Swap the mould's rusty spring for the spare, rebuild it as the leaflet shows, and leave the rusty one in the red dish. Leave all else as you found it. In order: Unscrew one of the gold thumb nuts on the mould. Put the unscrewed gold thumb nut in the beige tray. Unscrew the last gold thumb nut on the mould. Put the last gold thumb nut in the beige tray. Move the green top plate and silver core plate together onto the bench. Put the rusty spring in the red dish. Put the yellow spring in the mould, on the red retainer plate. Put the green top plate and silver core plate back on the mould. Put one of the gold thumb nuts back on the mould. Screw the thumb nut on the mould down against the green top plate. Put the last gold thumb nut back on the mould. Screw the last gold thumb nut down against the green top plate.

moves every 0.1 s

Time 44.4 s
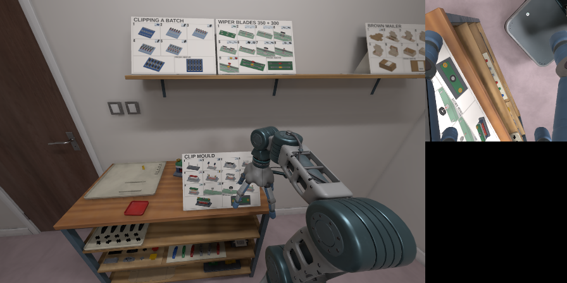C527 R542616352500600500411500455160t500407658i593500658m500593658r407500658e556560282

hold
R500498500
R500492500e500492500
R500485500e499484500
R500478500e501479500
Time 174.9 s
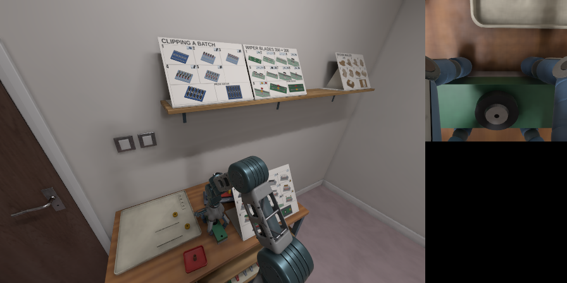C527 R501695374500600500532500595086t500448658i552500658m500553658r447500658e527575335

Rt500513497i480500495m500479495r521500495
Rt500527491i460500485m500458485r542500485
Rt500537486i447500475m500445474r555500474
Rt500535487i449500476m500447475r553500475
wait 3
R500499501
R500498501
hold
hold
R500490501500501500500
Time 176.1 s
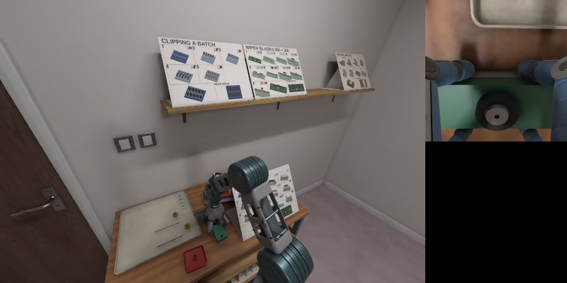C527 R501695374500600500532500595080t500452656i548500657m500550657r450500657e527575335

R500480502500502500500
R499469506500508501500
R500460511500514501500
R500462517500517500500
R500469520500518500500
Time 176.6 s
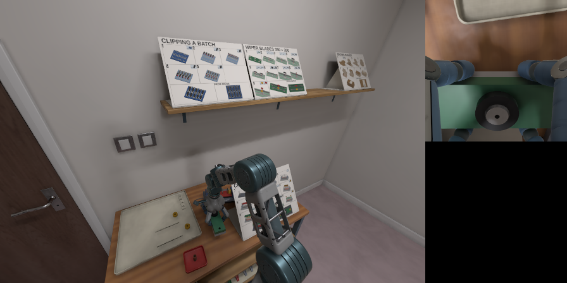C527 R501683377500600500546500589080t500452656i548500657m500550657r450500657e531570331

R499475521500518500500
R500478521500518500500
R500480520500518500500
R500481519500518500500
R500481519501518500500e500505507
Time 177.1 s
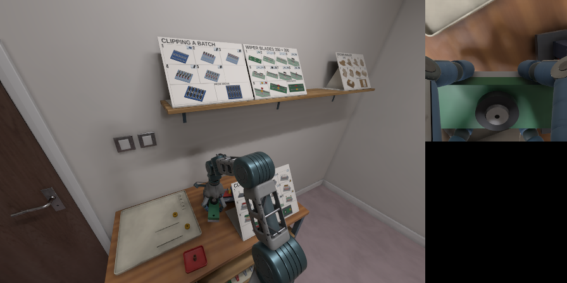C527 R501672390500600499575501566079t500452656i548500657m500550657r450500657e530570335

R500482519501518500500
R501482518501518500500
R500482518500518500500
R501482518500518500500
R502481518501517500500t500533488m499448475
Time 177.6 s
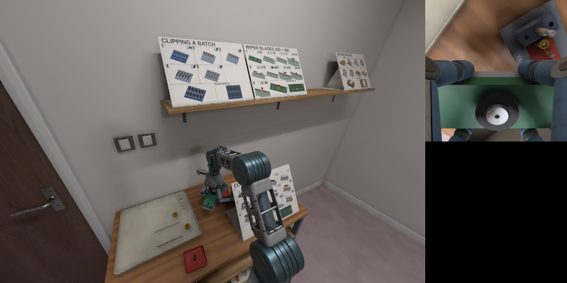C527 R502664400500600499593501536079t500452656i548500657m500550657r450500657e530572339

R502481517501517500500m499448475r552501475
R502481517500518500500m499448475r552501475
R503482517500518500500i450501477m499448475r552501475
R504482517501518499500i450501477m498448475r552501475
R505481517501518499500i450501477m498447475r552501475
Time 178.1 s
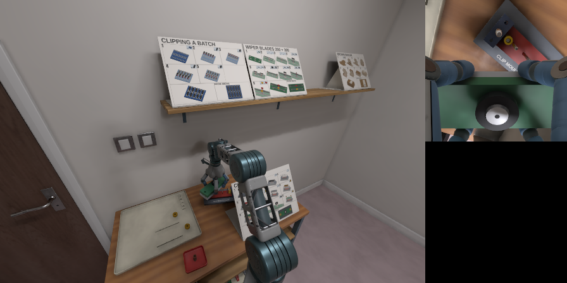C527 R503657409500600500600500503080t500452656i548500657m500550657r450500657e528573344

R506480517500518500500i450501477m498448475r552501475
R509481517500518500500i450501477m498448475r552501475
R511481516501517500500i450501477m498448475r552501475
R512485516501517500500i450501477m498448475r552501475
R514491517500517500500i450501477m498448475r552501475
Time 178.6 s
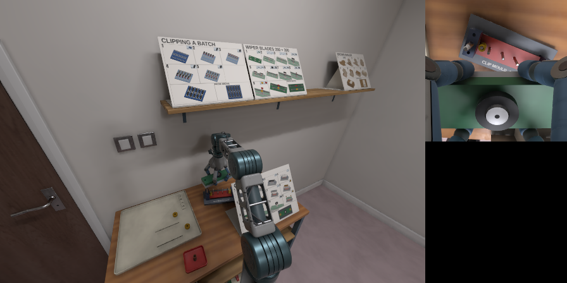C527 R507650418500600500596500473079t500452656i548500657m500550657r450500657e527576350

R512505515500517500500i450501477m498448475r552501475
R509517510500517500500i450501477m498448475r552501475
R504525505501516499500i450501477m498448475r552501475e502510507
R502527502501515499500i451501477m498448475r552501475e502509505
R501522499501509500500i450501477m498448475r552501475e501506504
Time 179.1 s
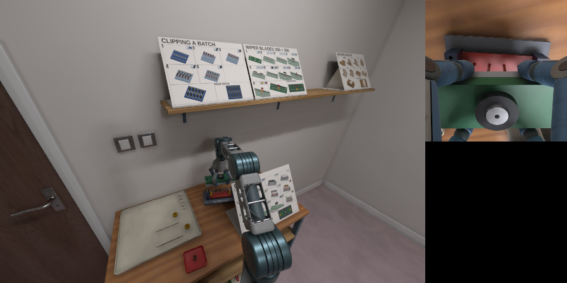C527 R512661424500600500582500442079t500452656i548500657m500550657r450500657e528581355

R500513499i450501477m498448475r552501475e500502502
R500503499
R500498498500500500500
R501495499
R500494499
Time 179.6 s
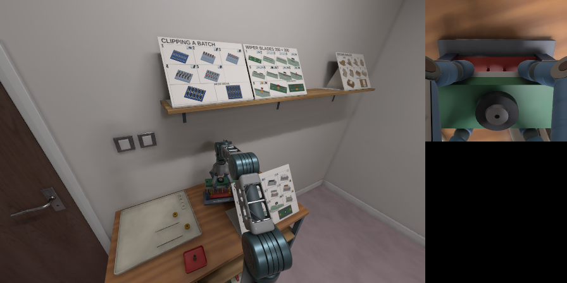C527 R512666424500600500580500440079t500452656i548500657m500550657r450500657e528582356

hold
R500496498
R500498498
R500500499
R500500499
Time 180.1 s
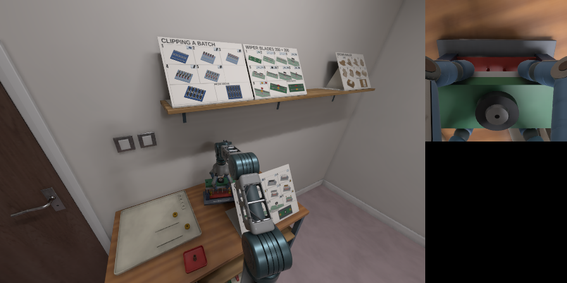C527 R512666424500600500580500440079t500452656i548500657m500550657r450500657e528582356

R500501499
R500501499
R500500499
R500500499
R500500499
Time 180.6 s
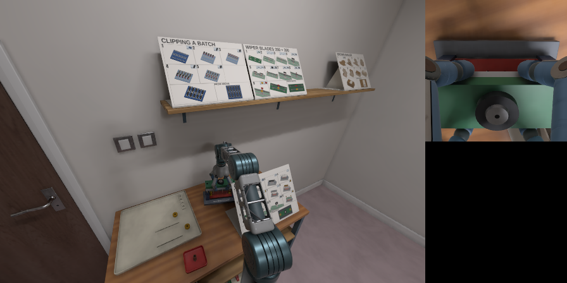C527 R512670424500600500580500440079t500452656i548500657m500550657r450500657e528583357

R500500499
R500500499
R500501499
R500501499
R500501499
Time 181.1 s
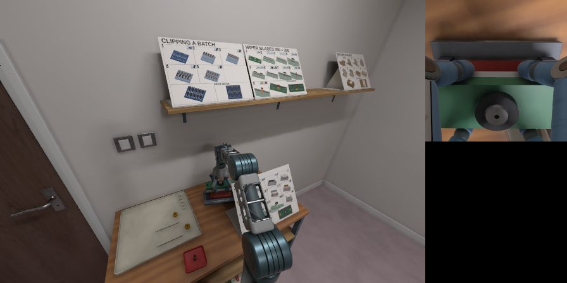C527 R512672424500600500580500440079t500452656i548500657m500550657r450500657e528584357

R500503499
R500502500
R500500500
R500500500
R500501500
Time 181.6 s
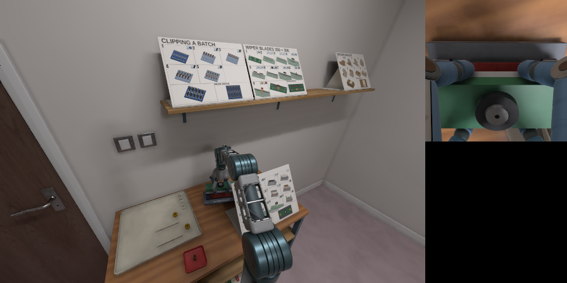C527 R512676424500600500580500440079t500452656i548500657m500550657r450500657e528585358

R500500500
R500500500
R500501500
R500501500
R500501500
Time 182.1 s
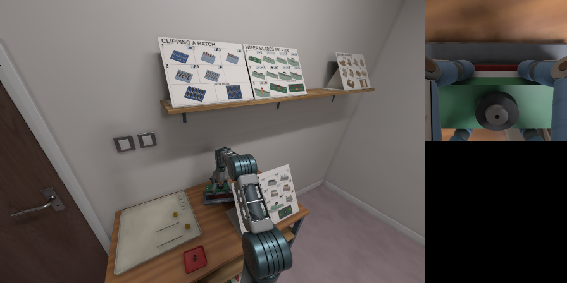C527 R512679424500600500580500440079t500452656i548500657m500550657r450500657e528586359

R500500500
R500500500
R500501500
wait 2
R500504500t500518496i473500492m500471492r529500492
Rt500499500i501500500m500499500r501500500
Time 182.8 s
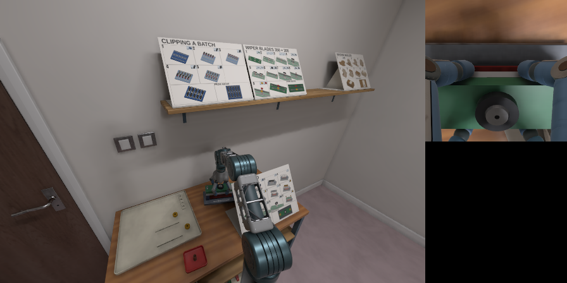C527 R512680424500600500580500440080t500452656i548500657m500550657r450500657e527587360

R500503500t500498500i502500500m500502500r498500500
R500501500500500500500t500496500i503500500m500504500r496500500
R500492500t500490500i510500500m500509500r491500500
R500482499t500487500i513500500m500511500r489500500
R500473499500499500500t500491501i510500500m500511500r489500500
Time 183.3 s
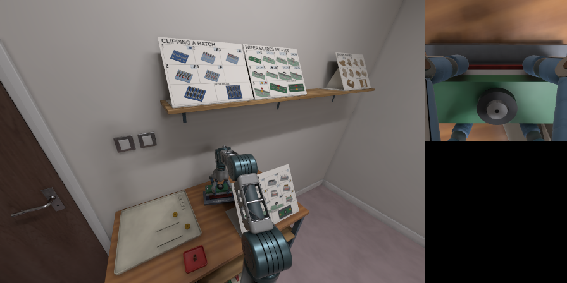C527 R512677424500600500580500440096t500443656i556500657m500558657r442500657e528585358

R499469497499498500500t500508501i493500500m500494500r506500500
R494468492499493500500t500513501i487500501m500488501r512500501
R487471485500487500500t500512500m500488500r512500500
R476479473500481500500t500512500i488500500m500488500r512500500e497485479
R468487464499476500500t500512500i488500500m500488500r512500500
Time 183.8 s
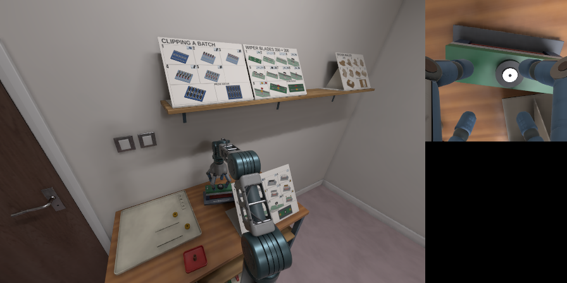C527 R507661418500600501589501455080t500452658i548500658m500551658r449500658e527577350

R463496457499470499500t500512500i488500500m500488500r512500500
R460503455500467500500t500512500i488500500m500488500r512500500
R459507454499465500500t500505500i489500500m500488500r513500500
R460508454499464500500t500505500i494500500m500493500r506500500
R459511455499463500500t500503500i496500500m500494500r506500500
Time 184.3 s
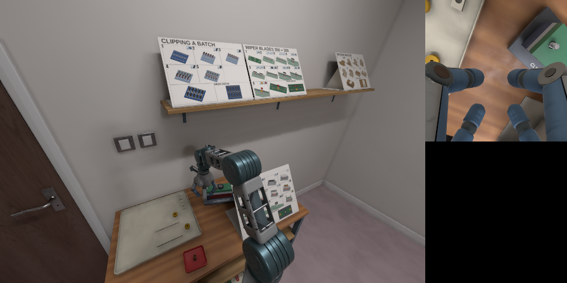C527 R486662394500600501599500515048t500467658i532500658m500534658r467500658e521570337

R460515456499464500500t500504499i495500498m500495498r505500498
R463521459499467500500t500511496i483500494m500484494r517500494
R467527463500470500500t500501500i500500501m500499500r501500500e483506493
R475532471500475501500i504500502
R483534479499481501500t500495502
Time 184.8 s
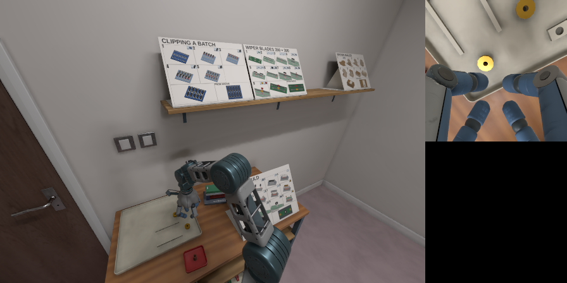C527 R468672375501600501576499565033t500474656i524500656m500525655r475500655e513571332

R490530489499487501500
R495523495500491500500
R500512498i501500500
R500504500
hold
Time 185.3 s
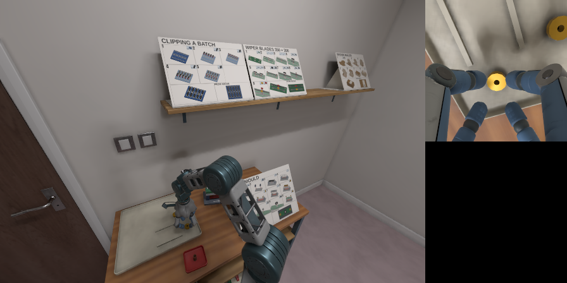C527 R465685370500600500563500578040t500470657i529500658m500530657r470500657e507574334

hold
R500507501
R500514501
R500517500
R500515500
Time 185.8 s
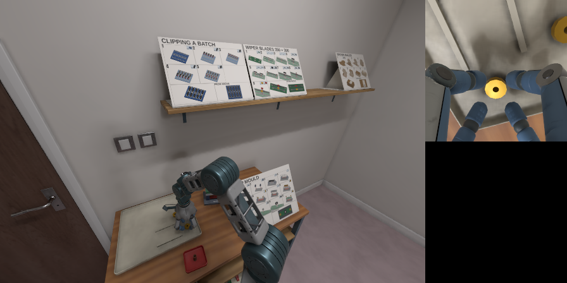C527 R464690370500600500563500578040t500470657i530500658m500530657r470500657e506576336

R500512500
R500509500t500506500i495500500m500495500r505500500
R501505500t500510500m500490500r510500500
Rt500505500i495500500r507500500
R500500500t500505500i495500500m500495500r505500500
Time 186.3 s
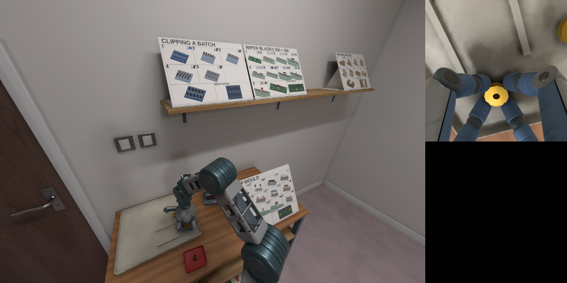C527 R465693371500600500563500577026t500477658i525500658m500522658r477500658e504578337

Rt500501500i495500500m500501500r501500500
Rt500502499i497500499m500496499r504500499
Rt500506497i491500496m500488495r511500495
Rt500510495i486500493m500482492r517500492
Rt500508497i489500495m500486494r513500494
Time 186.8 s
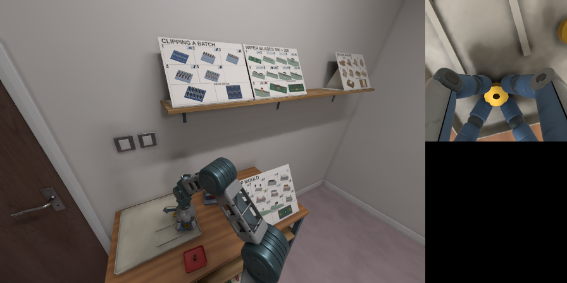C527 R464693371500600500563500578023t500479657i521500657m500521657r479500657e504578337

Rt500507497i490500495m500487494
hold
hold
R500490500500499500500
R501478501500497500500
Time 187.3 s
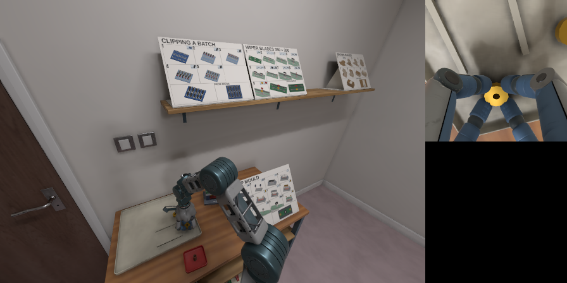C527 R464691371500600500562500578023t500479657i521500657m500521657r479500657e505577336

R505466504500493500500
R510460509500489500500
R518459518500486500500t500508496i489500495m500486493
R526463527500483500500t500509496i487500494m500484492r514500493
R534472534499481500500t500510495i486500493m500482491r516500492
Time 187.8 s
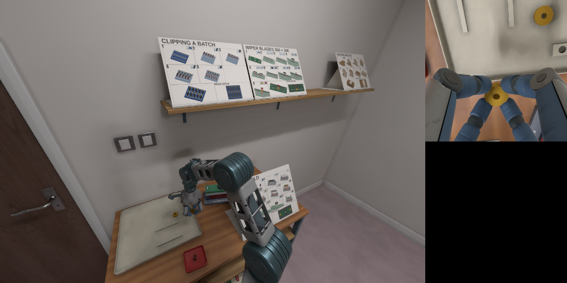C527 R472672378499600501544500590023t500479657i521500657m500521657r479500657e515570333

R539480539499479500500t500511495i485500492m500482490r517500491e523503510
R542485541500477499500e520507513
R544488541501476499500
R544489539500475500500
R545489538500475500500
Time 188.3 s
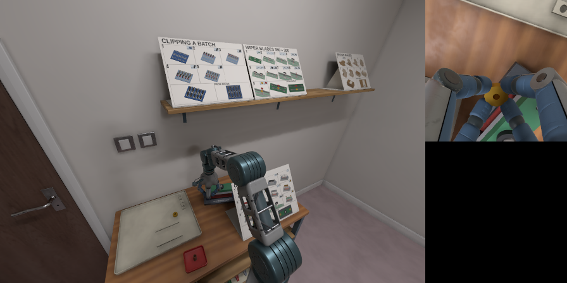C527 R497663401499600499499501600022t500480657i521500656m500521657r480500657e526573340

R547489537500476500500
R547489535501477499500
R548490534501478499500
R549490532501479500500
R547494530500481500500
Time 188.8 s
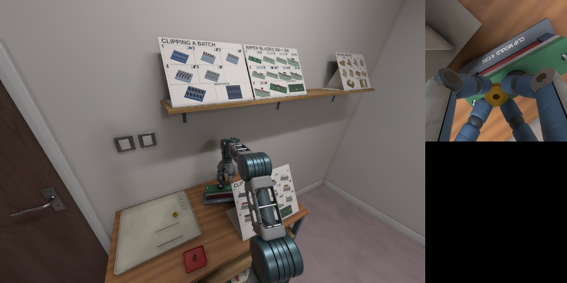C527 R523658419499600500458500591022t500480657i521500656m500521657r480500657e536578349

R542499527500485499500e515519518
R529509520501489499500
R518516512501492500500
R508518505
R502516502
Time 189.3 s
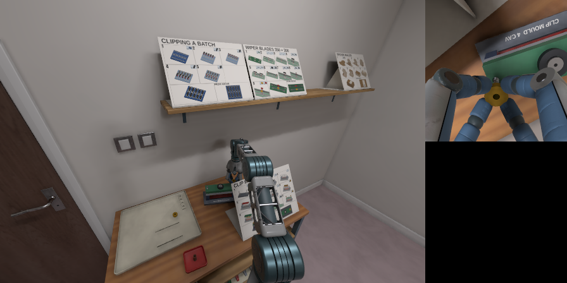C527 R534664427499600500445500583022t500480657i521500656m500521657r480500657e541586356

R499509500t500507497i491501496m500487494r512501494
Ri491501496r512501494
Ri491501496r512501494
R500500499500499500500i491501496r512501494
hold
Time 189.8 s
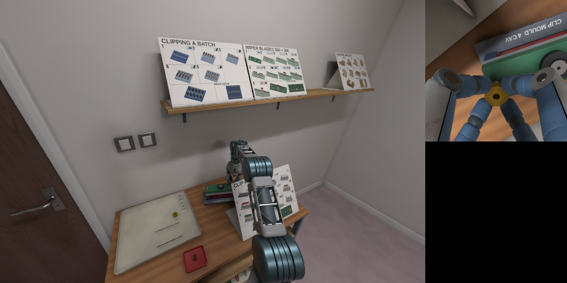C527 R534666427499600500444500583023t500479657i521500657m500521657r479500657e541586357

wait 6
R500501500
R500502500
R500503500
R500504500
R500504499
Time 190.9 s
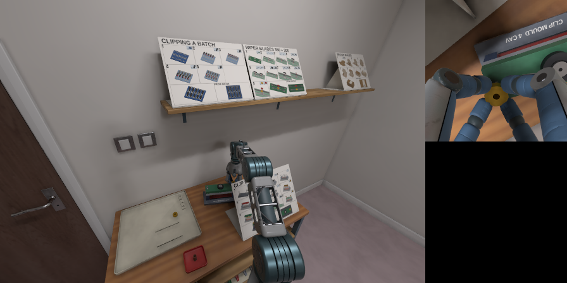C527 R534667427499600500444500583023t500479657i521500657m500521657r479500657e541586357

R500504500
R500504500
R500504500
R500504499
R500505499
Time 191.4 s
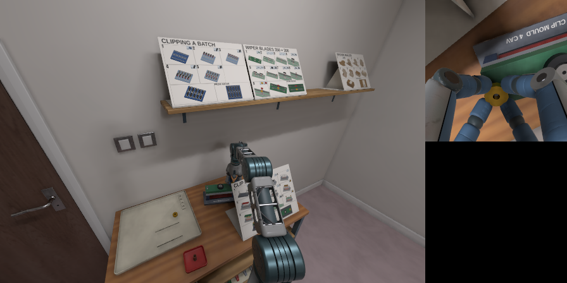C527 R534669427499600500444500583023t500479657i521500657m500521657r479500657e541587357

R500504500
R500500500i490501495m500485493r513501493
Rt500509496i488501495m500484492r515501493
Ri488501495r515501493
Ri488501495r514501493
R500500500i488501495r514501493
Ri488501494r514501493
R500500500500501500500t500508496i490501495m500486493r513501494
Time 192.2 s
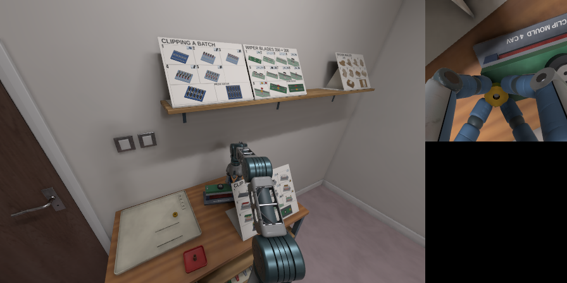C527 R534669427499600500444500583023t500479657i521500657m500521657r480500657e541587357

R500500500500518499500t500507497i491501496m500487494r512501495
R500500500500542499500i491501496r512501495
R500500500500556500500t500508497i490501496m500485493r513501494
R501500500500560500500t500509496i488501495m500483492r515501493
R500500500500560500500t500511495i486501493m500482491r517501491
